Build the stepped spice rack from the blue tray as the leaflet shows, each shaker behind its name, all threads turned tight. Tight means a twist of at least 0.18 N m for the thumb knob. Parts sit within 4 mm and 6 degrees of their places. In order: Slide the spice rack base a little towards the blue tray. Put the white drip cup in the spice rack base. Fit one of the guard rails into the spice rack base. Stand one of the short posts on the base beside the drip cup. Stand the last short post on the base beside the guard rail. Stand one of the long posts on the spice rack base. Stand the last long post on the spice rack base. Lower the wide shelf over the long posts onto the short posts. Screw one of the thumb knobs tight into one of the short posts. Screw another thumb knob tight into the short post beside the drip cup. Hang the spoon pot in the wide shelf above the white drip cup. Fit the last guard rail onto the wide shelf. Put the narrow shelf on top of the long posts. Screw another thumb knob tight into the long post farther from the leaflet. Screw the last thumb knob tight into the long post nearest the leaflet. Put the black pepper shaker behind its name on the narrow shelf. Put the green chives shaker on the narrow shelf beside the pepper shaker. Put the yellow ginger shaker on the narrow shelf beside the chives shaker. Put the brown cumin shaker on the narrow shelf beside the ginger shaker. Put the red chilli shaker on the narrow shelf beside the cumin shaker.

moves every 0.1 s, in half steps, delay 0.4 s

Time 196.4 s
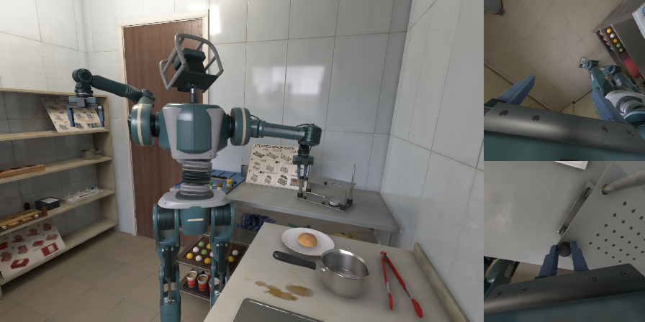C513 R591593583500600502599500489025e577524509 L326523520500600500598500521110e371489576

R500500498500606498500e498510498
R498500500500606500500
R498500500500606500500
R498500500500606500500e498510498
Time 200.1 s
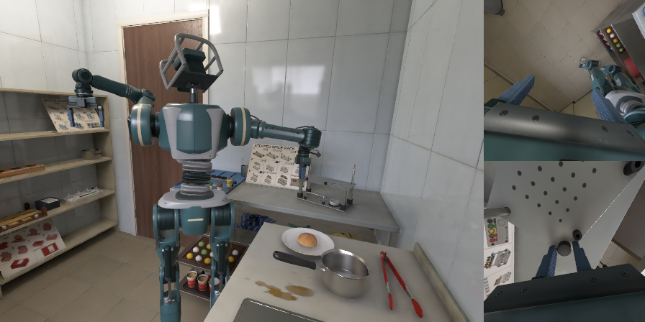C513 R591593583500600502513502401031e577526509 L326523520499600500598501521110e371489576

R460474527500488500500e504502515
R440486538500482500500
R427502545500478500500
R425514546498476500500
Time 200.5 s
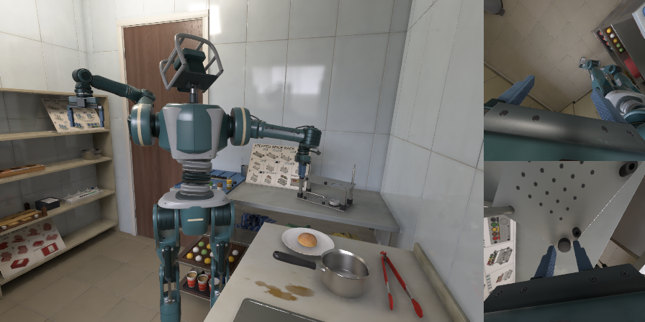C513 R590589584500600502514502401034e577526509 L326523520499600500598501521110e371489576

R425520546500476500500
R425524546500478502500
R425524546500478502500
R427524547500476500500
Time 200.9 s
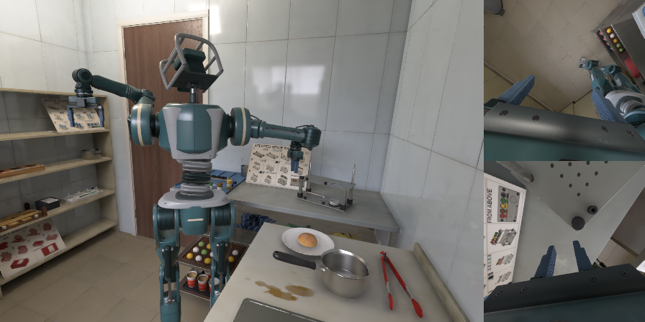C513 R576587592501600502528501404034e579525518 L326523520499600500598501521110e371489576

R427524547500476500500
R425524546500478500500
R425524546502478502500
R427524547502478502500
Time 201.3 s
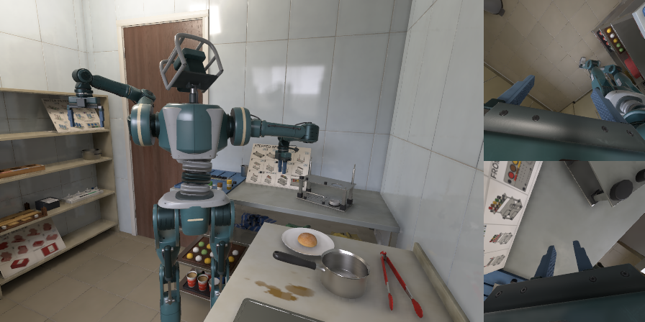C513 R560592602500600501544501410034e580522532 L326523520499600500598501521110e371489576

R427524547500478500500
R427524547500476500500
R425522546500476500500e464490586
R427522545500476502500e460492583
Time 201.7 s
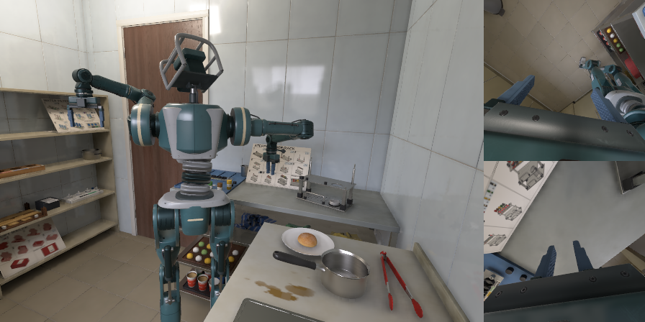C513 R544597612500600501559501419034e577520550 L326523520499600500598501521110e371489576

R427522547502478502500e453496578
R427524547502478500500e448502574
R425524546502476500500
R425524544500476500500
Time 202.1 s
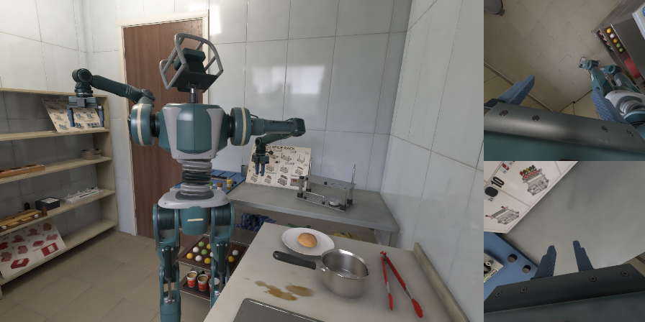C513 R528602622500600501572500431034e569518569 L326522520499600500598501521110e371489576

R427524547500478500500
R427524547500478500500
R430522543502478502500
R436520540502480502500
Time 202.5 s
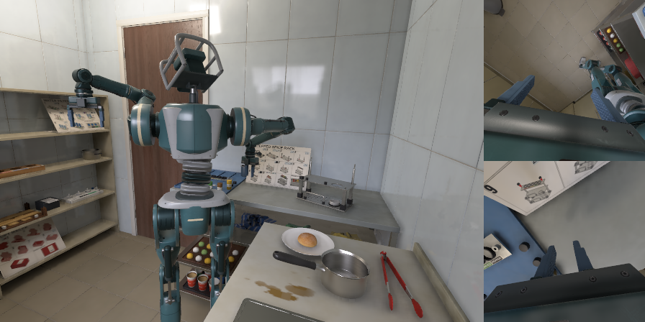C513 R512607632499600501583501444034e557520585 L326523520499600500598501521110e371489576

R454514530500486500500
R471508518500492500500e470502516
R487504508502496500500
hold
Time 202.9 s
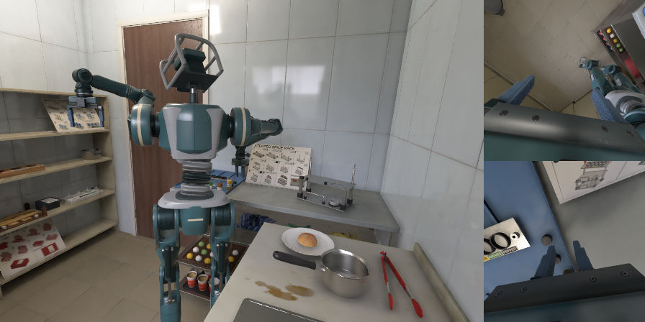C513 R496612642499600501591501459034e543524596 L326523520499600500598501521110e371489576

hold
hold
R502506500
R502514500
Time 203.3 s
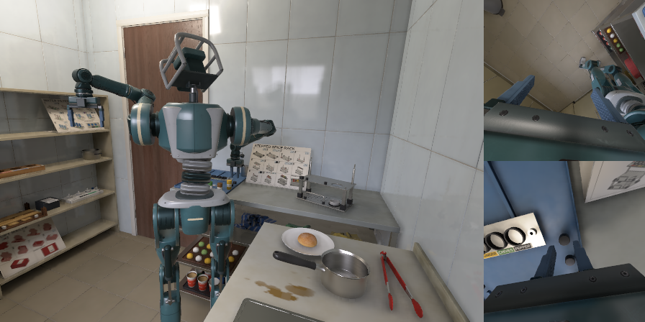C513 R491614645499600501593501464034e539524598 L326523520500600500598500521110e371488576

R502524500
R502530502
R502532502
R500528500
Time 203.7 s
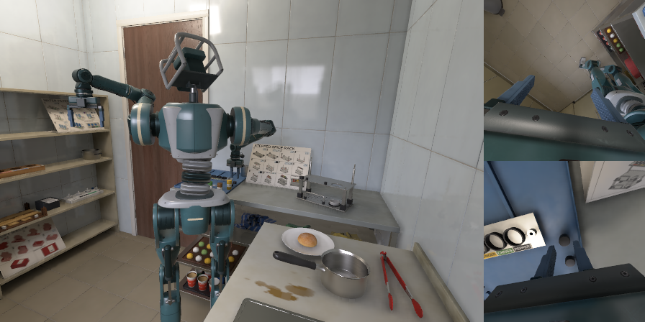C513 R491616645499600501593502464034e539525598 L326523520499600500598500521110e371488576

R500520500
R500512500
hold
hold
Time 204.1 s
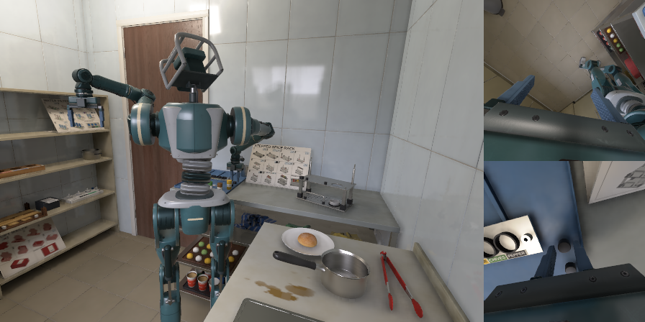C513 R491622646499600501593501464034e537529599 L326523520499600500598500521110e371488576

hold
R500500500500500500466
hold
hold
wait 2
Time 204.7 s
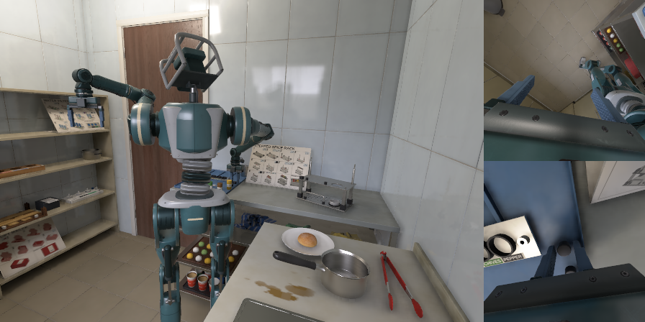C513 R491624646499600501593501464034e536530599 L326523520499600500598500521110e371488576

hold
R500496500
R500488500
R505478497500498500500
R514468490500494500500
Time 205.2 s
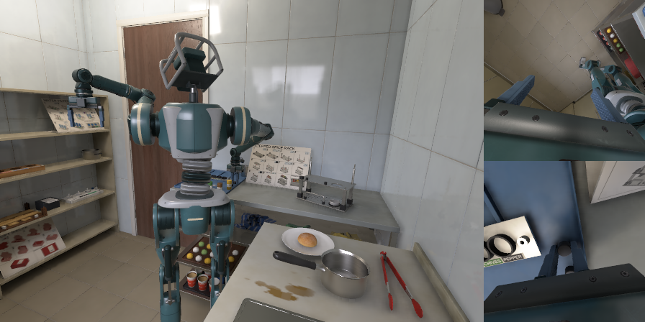C513 R491624646499600501593501464025e536530599 L326523520499600500598500521110e371488576

R533464476500488500500e543470480
R555466463500480500500e561468466
R571470449498474500500e571472455
R578470444498472500500
